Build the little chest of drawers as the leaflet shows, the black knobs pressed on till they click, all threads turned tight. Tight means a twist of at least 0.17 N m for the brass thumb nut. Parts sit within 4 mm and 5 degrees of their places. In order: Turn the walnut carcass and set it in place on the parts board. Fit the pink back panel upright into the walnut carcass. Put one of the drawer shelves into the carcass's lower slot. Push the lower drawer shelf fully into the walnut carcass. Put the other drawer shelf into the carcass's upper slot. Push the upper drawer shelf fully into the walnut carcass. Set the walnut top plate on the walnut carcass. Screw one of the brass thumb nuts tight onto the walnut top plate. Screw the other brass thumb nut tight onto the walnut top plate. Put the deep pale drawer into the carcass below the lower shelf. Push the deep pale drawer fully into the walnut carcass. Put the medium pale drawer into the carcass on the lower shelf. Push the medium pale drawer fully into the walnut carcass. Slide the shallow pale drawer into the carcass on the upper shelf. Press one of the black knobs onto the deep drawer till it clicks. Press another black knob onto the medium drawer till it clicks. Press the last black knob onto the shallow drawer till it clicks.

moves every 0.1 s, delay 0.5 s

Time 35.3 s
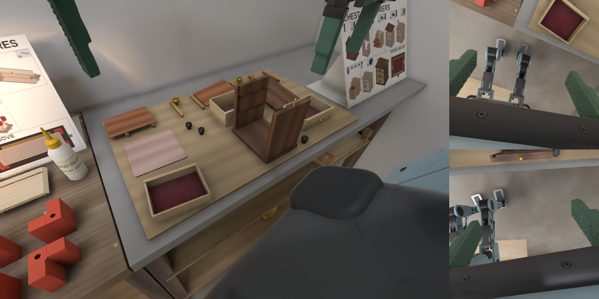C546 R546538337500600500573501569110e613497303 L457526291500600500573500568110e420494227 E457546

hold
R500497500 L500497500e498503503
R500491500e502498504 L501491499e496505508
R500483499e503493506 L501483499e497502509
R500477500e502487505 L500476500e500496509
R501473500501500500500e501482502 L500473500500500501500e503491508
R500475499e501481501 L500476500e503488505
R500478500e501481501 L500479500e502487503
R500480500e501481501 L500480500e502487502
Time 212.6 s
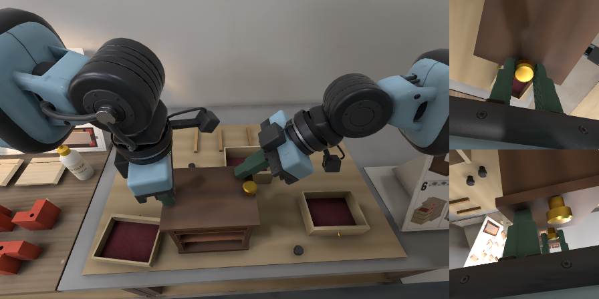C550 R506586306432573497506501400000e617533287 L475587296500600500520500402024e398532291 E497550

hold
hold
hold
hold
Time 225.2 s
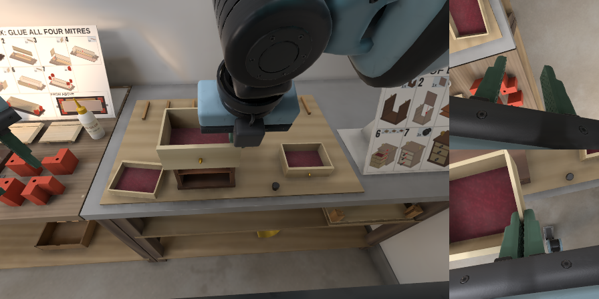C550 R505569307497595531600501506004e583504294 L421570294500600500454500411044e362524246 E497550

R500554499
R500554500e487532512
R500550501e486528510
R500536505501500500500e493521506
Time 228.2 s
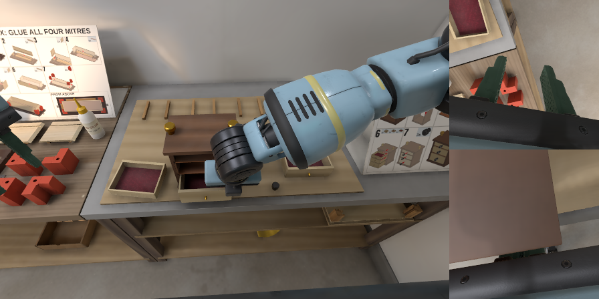C550 R503619319498595531600500506004e572531306 L421571295500600500454500411044e362525247 E497550

hold
hold
R500499500
R500495499
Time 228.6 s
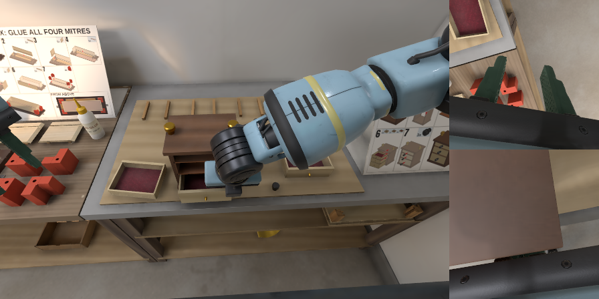C550 R503618319498595530600500506005e572530306 L421570294500600500454500411044e362524246 E497550

R500489497
R499481494
R497476490500500500522
R488484487504500500500
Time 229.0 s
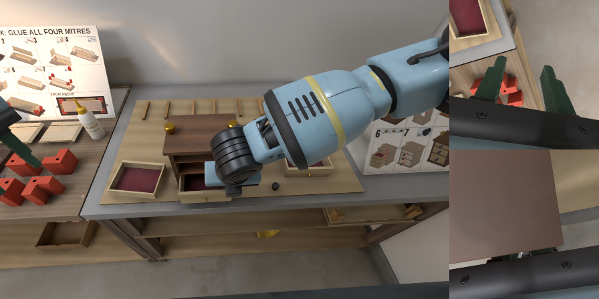C550 R503618318498595531600500506015e572530306 L421571294500600500454500411044e362524246 E497550

R477496483508500501500
R471502481511500501500e460498501
R471505482512500501500e456500500
R477510486509500500500
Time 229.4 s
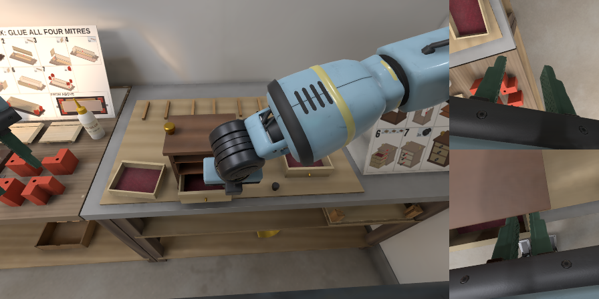C550 R502612317498595531600500506015e573527305 L421571294500600500454500411044e362524246 E497550

R485514491506500500500
R492514499
R497512505
R500508509
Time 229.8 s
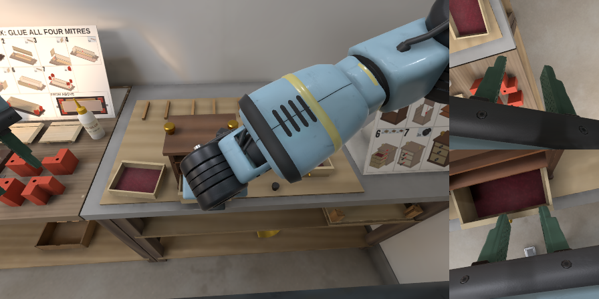C550 R493610309497590543600500506037e563524305 L421571294500600500454500411044e362524246 E497550

R500503512
R500500518e504498500
R500500521
R499500522
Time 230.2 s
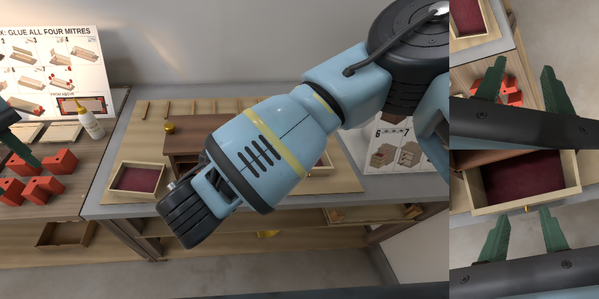C550 R487616307497587550600500506037e551528305 L421570294500600500454500411044e362524246 E497550

R500500520
R500500515
R500500510501500500500
R500500505
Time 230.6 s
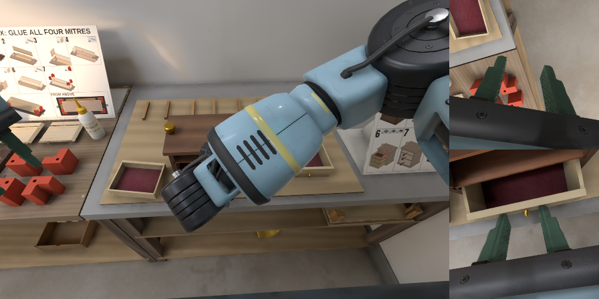C550 R487617313497587549600500506037e552530305 L421571295500600500454500411044e362524246 E497550

hold
hold
R500498496
R502497491
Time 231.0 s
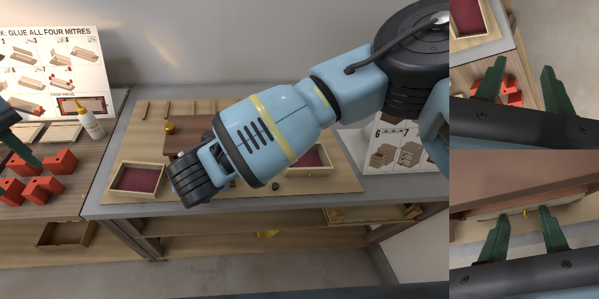C550 R487617321497587549600500506037e554530306 L421571295500600500454500411044e362524246 E497550

R510495485499500500500e506491499
R520494482497500500486e515488499
R533495483495501500500e531490500
R544497487493501500500e543491499
R548497493492500499500e549492496
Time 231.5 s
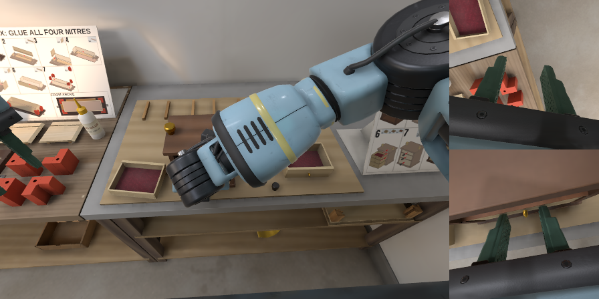C550 R487617321497587550600500506037e554530306 L421571295500600500454500411044e362524246 E497550

R546497499492500499500e549492492
R543497507493501500500e547493489
R541498514493501500500e545495487
R539498522494500499500e541496486
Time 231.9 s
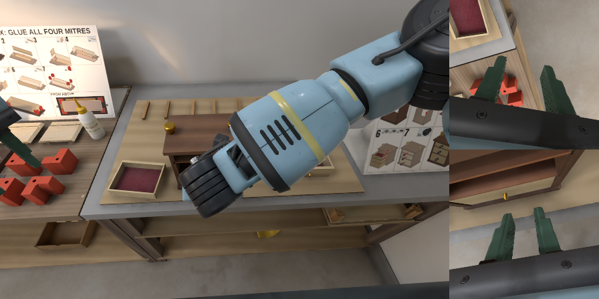C550 R495614314497589546600500505023e561526305 L421570294500600500454500411044e362524246 E497550

R536496530495500499500
R535498533494501499500
R534497535494501500500e528510489
R533499534495500500500e525516491
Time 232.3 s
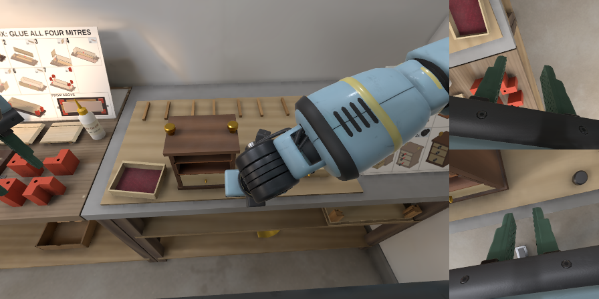C550 R515613314498593536600501505023e583523302 L421571295500600500454500411044e362525246 E497550

R530503530495500499500
R518510518
R506513507
R501510501
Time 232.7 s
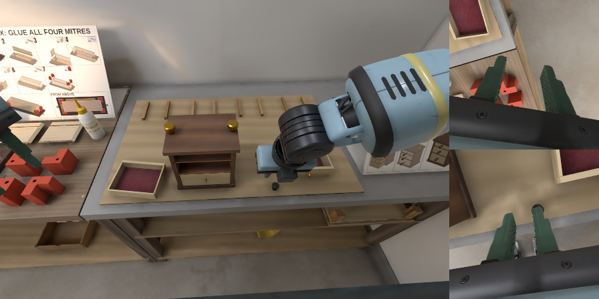C550 R531612325499596528600500504023e599522296 L421570294500600500454500411044e362524246 E497550

hold
hold
R498507499
R498513499
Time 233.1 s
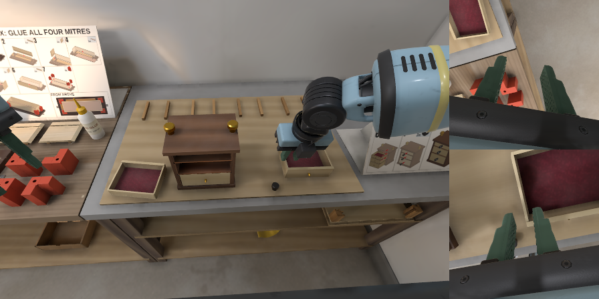C550 R543613337499598521600500504023e606528293 L421571294500600500454500411044e362524246 E497550

R499514500
R499513500500500501500
R500513500
R501512500
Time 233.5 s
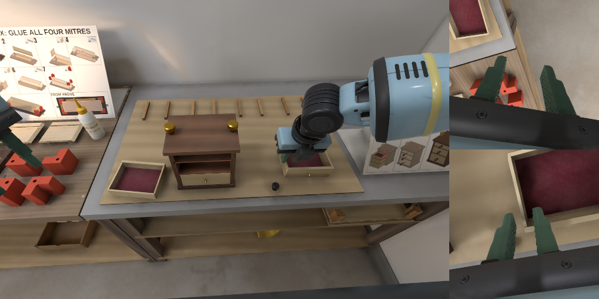C550 R543616338499598521600500504023e606529294 L421571295500600500454500411044e362524246 E497550

R500507500
hold
hold
R500500500500500500478
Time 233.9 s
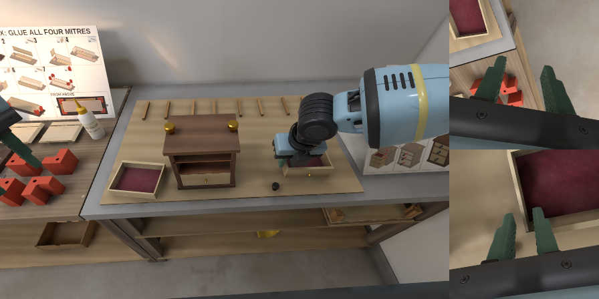C550 R542621337499598521600501504023e605532295 L421571294500600500454500411044e362524246 E497550

hold
hold
hold
hold
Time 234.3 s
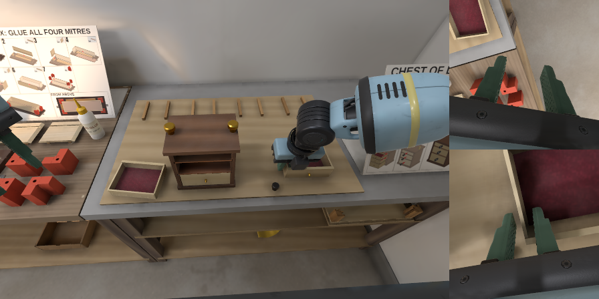C550 R543625337498598521600501504023e605534296 L421571294500600500454500411044e362524246 E497550

hold
R500495500 L493491500
R501487500e500489498 L485483499
R505473500e506481493 L474487498
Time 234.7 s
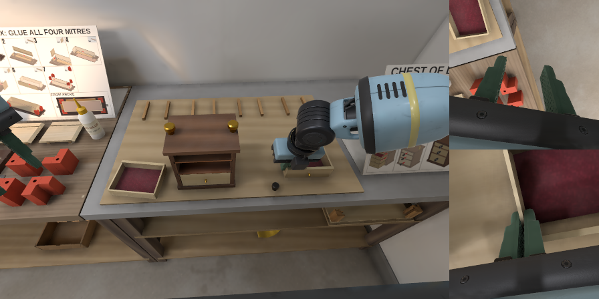C550 R543625337499598521600501504003e605534296 L421571295500600500454500411044e362524246 E497550

R509461500 L466496498
R509454500 L462501498
R505453498 L464502498
R490468486 L477501499
R474485473e487484503
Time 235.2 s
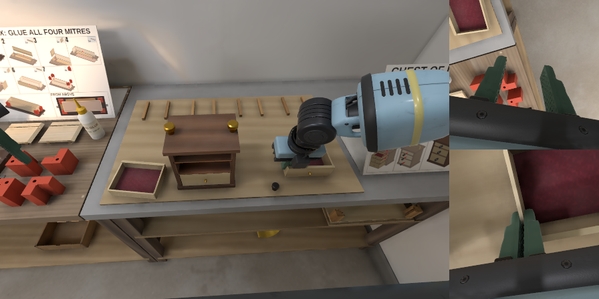C550 R542623337498598521600501504003e605532295 L419568294500600500454500411044e361524244 E497550

R465495466
R462498463
R461499462500499500500
R462500462
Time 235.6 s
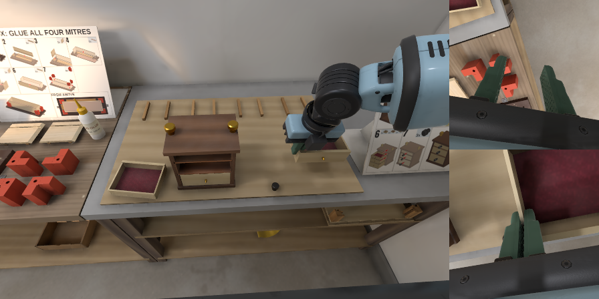C550 R546604337498598521600501504003e611524290 L403567294500600500454500411044e357531235 E497550

R461500465e464492513
R459500468e459492513
R457500473e455494512
R454500478500499501500e452497510
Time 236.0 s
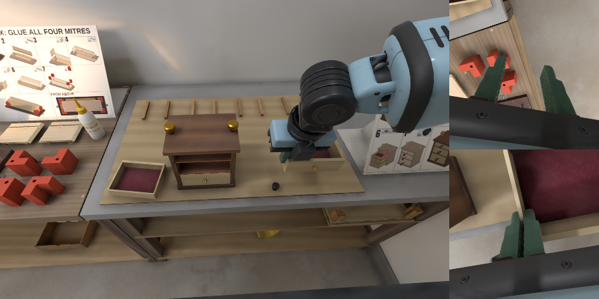C550 R533599323499598521600500504003e603518292 L401566294500600500454500411044e357532234 E497550

R452500484e452500508
R451499488e450502505
R449499493e448504502
R448501496500499500500e450507500
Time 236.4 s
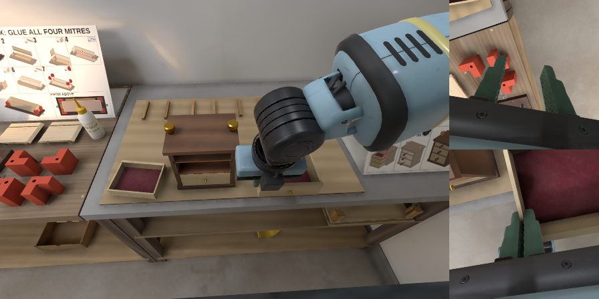C550 R516600308499598521600500504003e587515298 L401566294500600500454500411044e357532234 E497550

R451503497e454510498
R458507498e462511497
R475511504
R492513509
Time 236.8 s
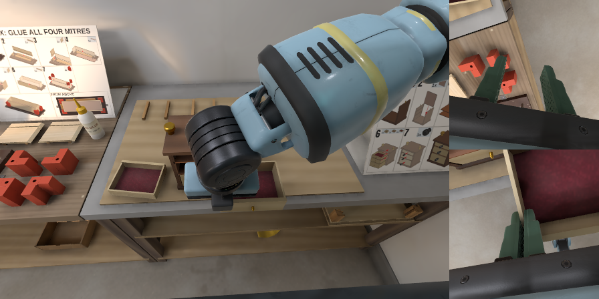C550 R495600300498598521600501505003e566515302 L401566294500600500454500411044e357532234 E497550

R500509507
hold
hold
hold
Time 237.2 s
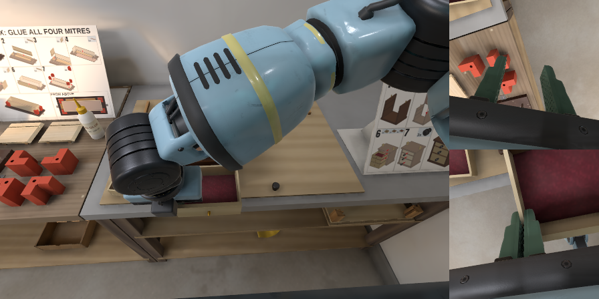C550 R474601298499598521600500506003e546519301 L401566294500600500454500411044e357532234 E497550

R503501503500500499500
R504502505500500498500
R503501506
R501500507
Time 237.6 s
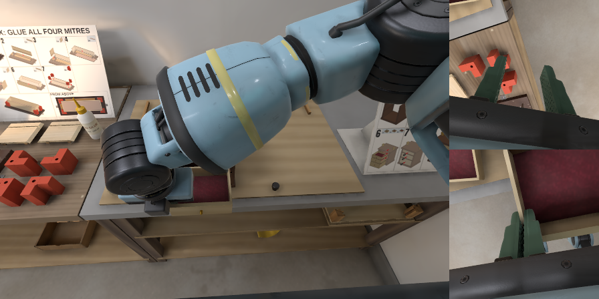C550 R472605300498598521600501506003e543521301 L401566294500600500454500411044e356532234 E497550

R500500508
R500501509
R500501513
R500500518
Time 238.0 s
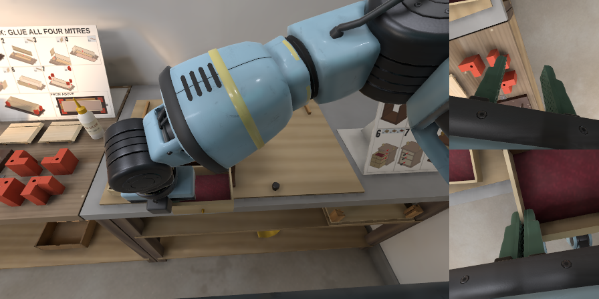C550 R473605301499598521600500506003e544522302 L401566294500600500454500411044e357532234 E497550

R500500519
R500500520501500499500e499501500
R500500520e498501500
R500500518e499501500
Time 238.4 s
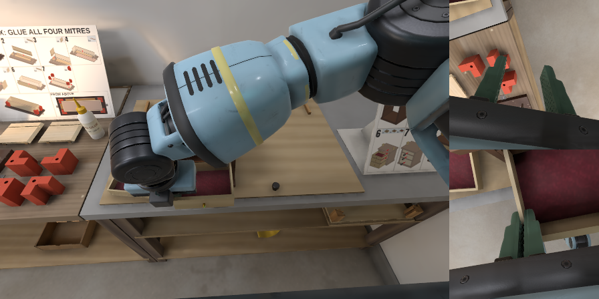C550 R473606305499598521600499506003e544523302 L401566294500600500454500411044e357532234 E497550

R501500511e500502500
R501500504e500501500
hold
hold
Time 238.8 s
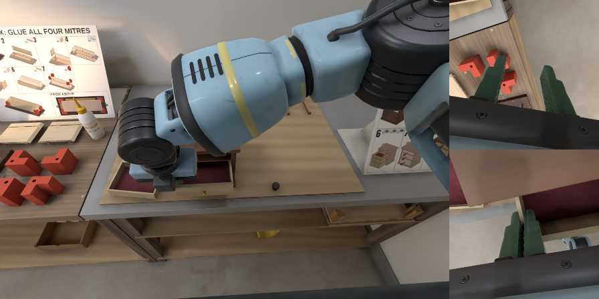C550 R472606313499598521600499506003e545525303 L401566294500600500454500411044e357532234 E497550

R501500501500500499511
hold
hold
hold
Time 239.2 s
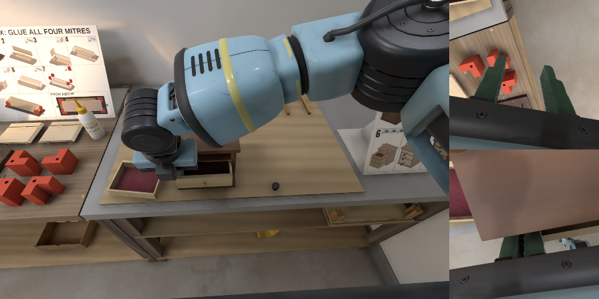C550 R472606318499598521600499506003e545526303 L401566294500600500454500411044e357532234 E497550

R500499499
R500495498
R500489497
R501482495
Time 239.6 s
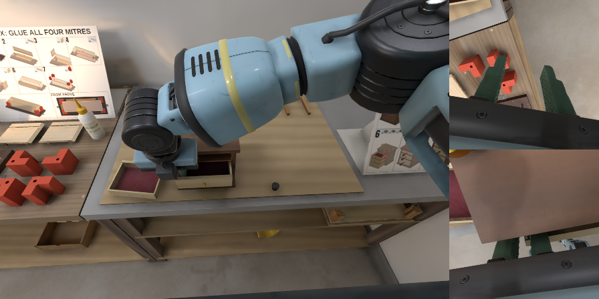C550 R472606318500598521600499506014e545526303 L401566294500600500454500411044e357532234 E497550

R505478493501500501522
R515486489502500501500
R526497485503500500500e520486499
R532503484503500500500e523485498
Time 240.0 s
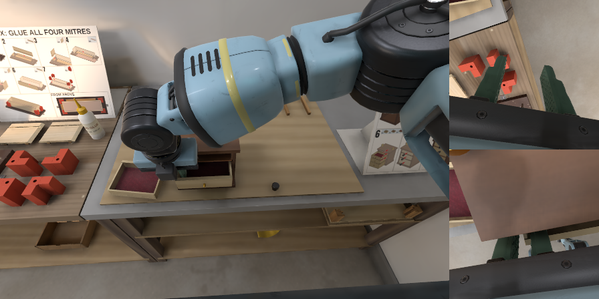C550 R472606318500598521600499506014e545525303 L401566294500600500454500411044e357532234 E497550

R530504484503500501500e524490499
R520511489502500500500e514499501
R510516497e504504502
R503514503e498506502
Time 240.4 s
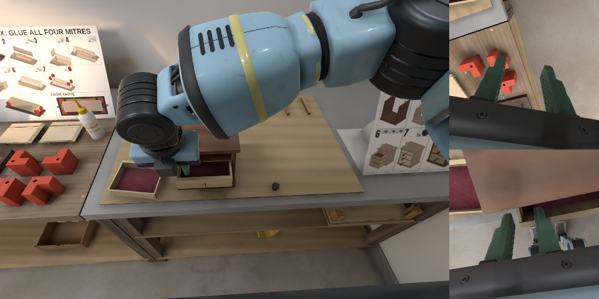C550 R475598314499597523600499506033e550520303 L401566294500600500454500411044e357532234 E497550

R500507508500500500500e501505502
R500503514
R500501518
R500500520
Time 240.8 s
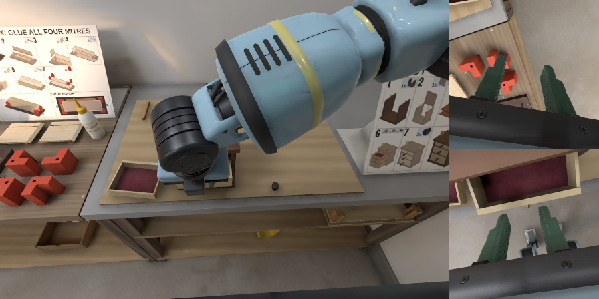C550 R487600308498596528600500506036e558516302 L401566294500600500454500411044e356532234 E497550

R499500520
R499500515
R500499509
R500499505
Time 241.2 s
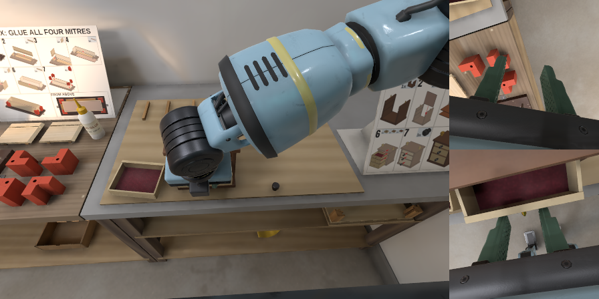C550 R488605312499596527600500506036e558519303 L401566294500600500454500411044e357532234 E497550

hold
hold
R500499495501500500500 L503506505500504500478
R501496489 L506513512500509500500
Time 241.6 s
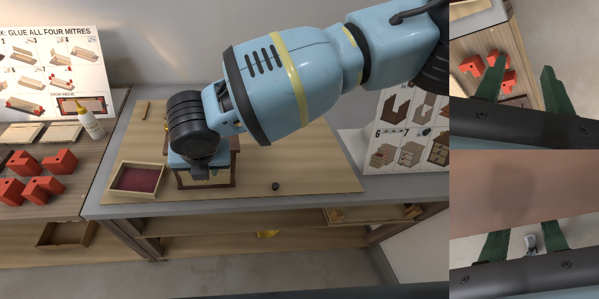C550 R487605319499596527600499506036e559521304 L401566294500600500454500411044e357532234 E497550

R509492485499501500500e507490497 L511523521500516500500
R519488483498501500500e518487496 L515531528500521500500
R533485486497500500500e533485494 L517535532500524500500e511494531
R543482490496500500500 L518534532500525500500e513496533
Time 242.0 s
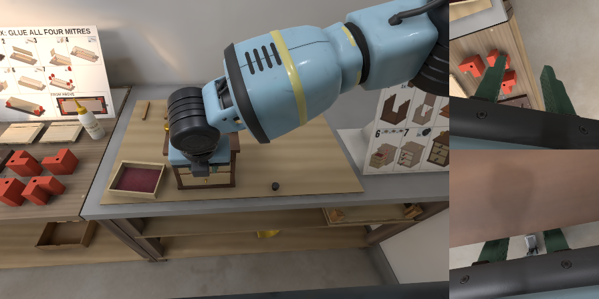C550 R487604321499596527600500506036e560521304 L401566294500600500454500411044e357532234 E497550

R548481491495500500500 L518535532500525500500e514498533
R549481491495500500500 L518536532501525500500
R548481492495500500500 L517535532501525500500
R548482492494500499500 L517535532501525500500
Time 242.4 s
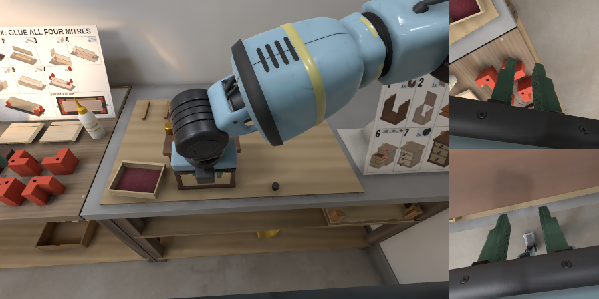C550 R492601315499596527600499505036e563517303 L405576302500600499436499424022e359531242 E497550

R549482492494500499500e549497474 L518535533501525500500
R549481492495500499500 L518535532500525500500
R548481491495500499500 L516535531500524500500
R549481492495500499500 L515534528501521499500
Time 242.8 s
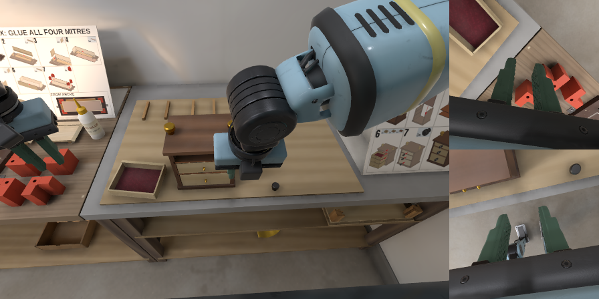C550 R511593311499598521600500506036e585512298 L413591316499600499412499453022e365530257 E497550

R549481492495500499500 L509529517501513499500e515510516
R549481492495500499500e540519466 L503522507501505500500e507507508
R548481492495501499500e535522467 L500511501501501500500
R546483492495501499500e531525469
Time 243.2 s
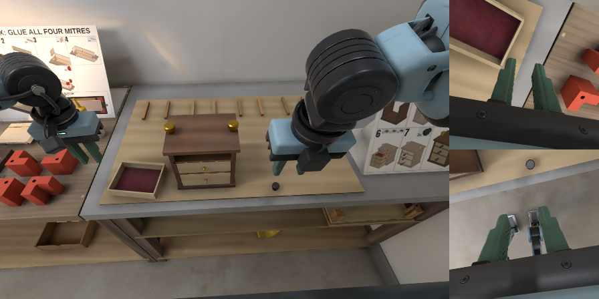C550 R533584307499599514600500506036e607511286 L420606329499600499401499489022e374534271 E497550

R536485494496500499500
R525491496497500499500 L500500500
R512496499
R504499500499500500500
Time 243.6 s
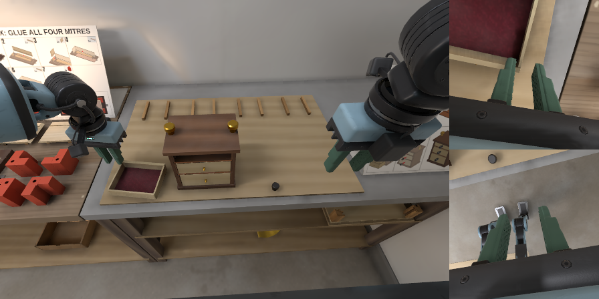C550 R554576303500600507600500506036e626516271 L425619338499600499400500510022e381540279 E497550

hold
hold
L502506501
L503512501500501500500
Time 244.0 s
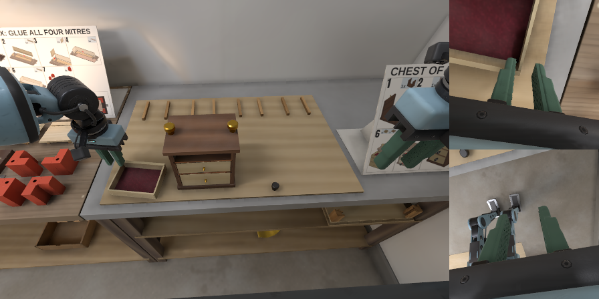C550 R569570301500600502600500505036e635524261 L424620337499600500400500510022e381540279 E497550

L503514500
L501513500
L500513500
L500512500
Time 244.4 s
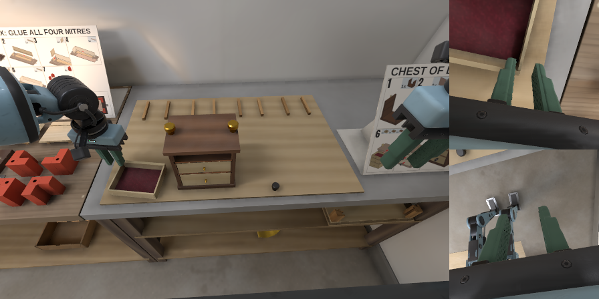C550 R570570301500600501600500505036e636525260 L425620337500600500400500510022e381540279 E497550

L500508500
L500503500
hold
L500500500500500500478
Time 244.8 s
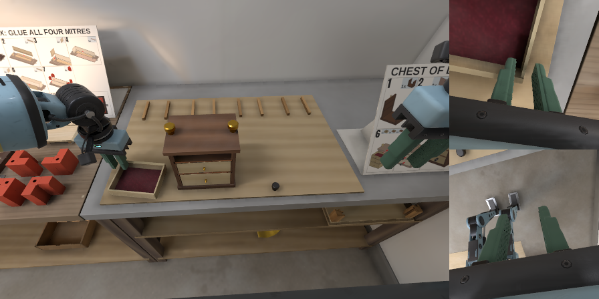C550 R570570301500600501600500505036e636525260 L425625338499600499401500511022e382543280 E497550

hold
hold
hold
hold
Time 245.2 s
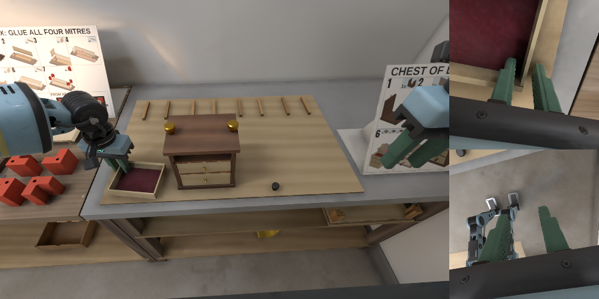C550 R570570301500600501600500505036e636525260 L425629338500600500401500511022e383545281 E497550

hold
L500490500500503500500
L500479500500507500500
L502465499500511500500
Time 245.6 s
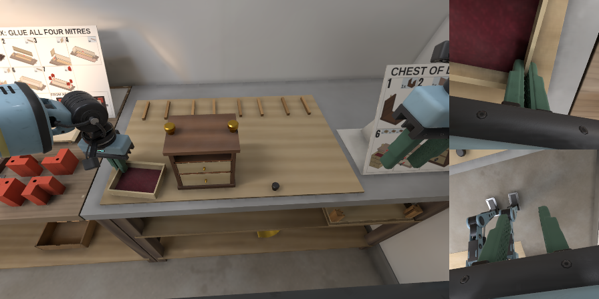C550 R570570301500600501600500505036e636525260 L426629338500600500401500511003e383545281 E497550

L504458496500516500500
L510461491500521499500
L517473484499524499500e498484496
L524484478499527500500
L529491474500529500500
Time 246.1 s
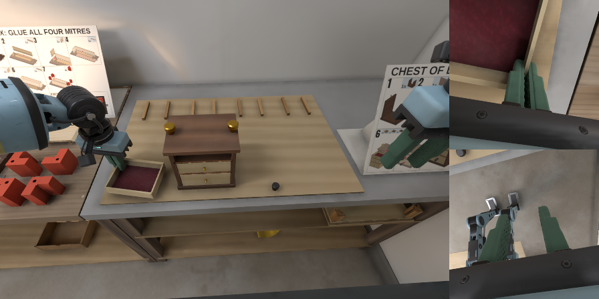C550 R570570301500600501600500505036e636525260 L425624338500600500401500516003e382543280 E497550

L532494473500530500500
L532494473499530500500
L532495472499531500500
L531495473499531499500
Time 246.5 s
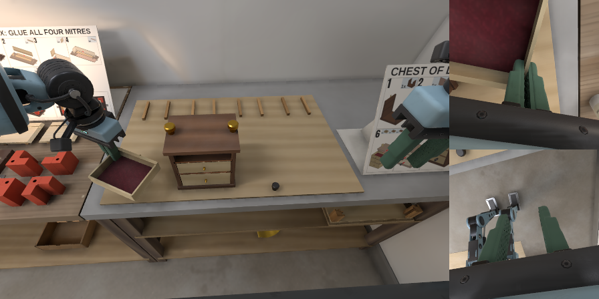C550 R570570301500600501600500505036e636525260 L430609334500600500410500544003e380536278 E497550

L531495475500530499500e512495509
L531495477500530500500e515493511
L531495479499530500500e519493513
L531494481499530500500
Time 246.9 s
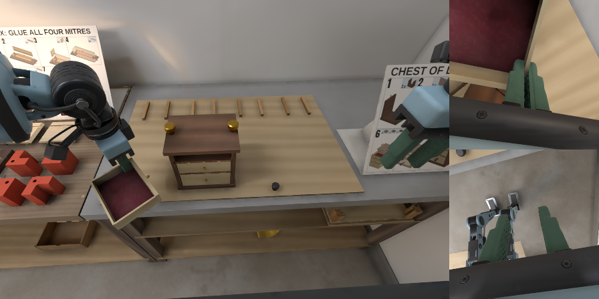C550 R570570301500600501600500505036e636525260 L443606322500600500439500579003e382533279 E497550

R500500500 L531494484500531500500
L531494486500531499500
L531495488499530499500
L531495490499530500500
